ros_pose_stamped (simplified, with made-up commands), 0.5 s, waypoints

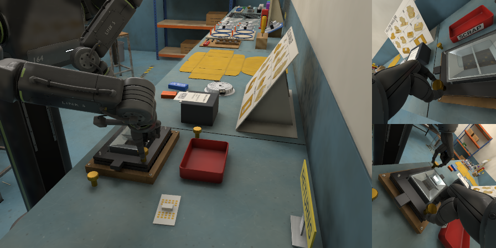R 541 -125 76, 0 1 -100, -51 86 0, 11, tips 12 23 104, 13 56 106, 5 38 53, -9 36 47, -18 35 43. L 380 16 77, -1 1 -100, -68 -73 0, 12, tips 14 -22 104, 14 -54 106, 6 -38 52, -8 -36 47, -19 -35 43. Base. Camera 929 -600 473, -43 77 -47, 87 49 -1
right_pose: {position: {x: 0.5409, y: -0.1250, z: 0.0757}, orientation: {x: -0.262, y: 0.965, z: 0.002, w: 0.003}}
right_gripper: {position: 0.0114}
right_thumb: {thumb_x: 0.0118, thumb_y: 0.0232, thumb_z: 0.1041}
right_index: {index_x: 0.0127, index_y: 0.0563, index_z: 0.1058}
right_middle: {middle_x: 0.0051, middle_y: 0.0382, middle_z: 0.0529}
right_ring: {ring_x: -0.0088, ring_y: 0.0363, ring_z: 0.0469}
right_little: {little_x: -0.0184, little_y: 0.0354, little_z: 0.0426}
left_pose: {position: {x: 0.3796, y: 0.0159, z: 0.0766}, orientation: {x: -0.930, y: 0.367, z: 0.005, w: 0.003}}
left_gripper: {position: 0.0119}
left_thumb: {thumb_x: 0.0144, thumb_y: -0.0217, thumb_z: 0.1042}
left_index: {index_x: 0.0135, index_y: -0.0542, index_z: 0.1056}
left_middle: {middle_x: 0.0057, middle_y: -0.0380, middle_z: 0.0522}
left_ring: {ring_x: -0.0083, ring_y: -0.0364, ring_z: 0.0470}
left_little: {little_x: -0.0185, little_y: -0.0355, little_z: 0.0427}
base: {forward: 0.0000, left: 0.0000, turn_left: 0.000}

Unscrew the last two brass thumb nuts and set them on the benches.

right_pose: {position: {x: 0.5407, y: -0.1270, z: 0.0759}, orientation: {x: 0.022, y: 1.000, z: 0.000, w: 0.002}}
right_gripper: {position: 0.0145}
right_thumb: {thumb_x: 0.0115, thumb_y: 0.0205, thumb_z: 0.1044}
right_index: {index_x: 0.0130, index_y: 0.0585, index_z: 0.1059}
right_middle: {middle_x: 0.0051, middle_y: 0.0383, middle_z: 0.0531}
right_ring: {ring_x: -0.0091, ring_y: 0.0358, ring_z: 0.0474}
right_little: {little_x: -0.0181, little_y: 0.0354, little_z: 0.0425}
left_pose: {position: {x: 0.3812, y: 0.0105, z: 0.0760}, orientation: {x: -0.788, y: 0.616, z: 0.001, w: -0.002}}
left_gripper: {position: 0.0150}
left_thumb: {thumb_x: 0.0147, thumb_y: -0.0188, thumb_z: 0.1042}
left_index: {index_x: 0.0135, index_y: -0.0560, index_z: 0.1057}
left_middle: {middle_x: 0.0057, middle_y: -0.0381, middle_z: 0.0521}
left_ring: {ring_x: -0.0084, ring_y: -0.0357, ring_z: 0.0466}
left_little: {little_x: -0.0183, little_y: -0.0355, little_z: 0.0428}
base: {forward: 0.0000, left: 0.0001, turn_left: 0.000}
